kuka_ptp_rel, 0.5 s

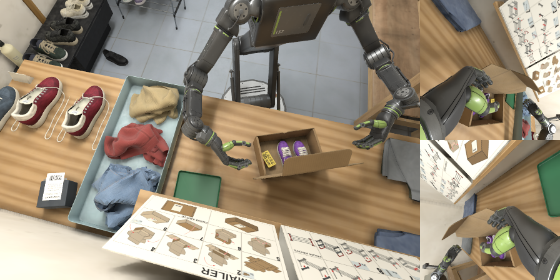R joints 34 39 -2 79 93 -71 60, 583 -272 251, 9 100 -4, 85 -10 -51, 50, tips 16 14 124, 21 79 125, 4 80 125, -12 80 122, -28 82 109. L joints 35 38 -19 91 88 -57 69, 574 154 243, 2 -100 -9, -88 -6 47, 46, tips 15 -16 124, 21 -77 125, 4 -77 125, -13 -77 122, -28 -79 109. Torso joints 432. Base. Camera 810 -433 1078, -34 4 -94, 15 99 -1

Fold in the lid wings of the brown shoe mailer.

L: PTP_REL {A1 0.46, A2 0.21, A3 -0.45, A4 0.54, A5 -2.39, A6 0.66, A7 6.18}
L: GRIP(45.8)
